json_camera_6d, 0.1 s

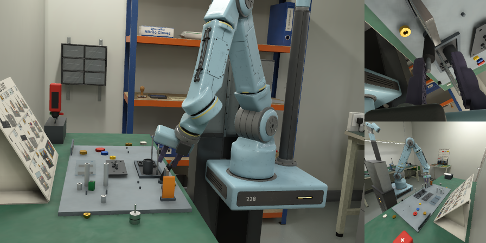R -24 110 1079, -38 78 49, -92 -35 -16, 30. Base. Camera 383, 6 -98 -18
{"arm": {"position": [-0.024, 0.110, 1.079], "rotation": [-0.043, 0.518, -0.854, -0.924, -0.347, -0.163], "gripper": 0.030}, "base": [0.000, 0.000, 0.000]}

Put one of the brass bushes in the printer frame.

{"arm": {"position": [-0.025, 0.109, 1.079], "rotation": [-0.044, 0.536, -0.843, -0.916, -0.359, -0.180], "gripper": 0.030}, "base": [0.000, 0.000, 0.000]}
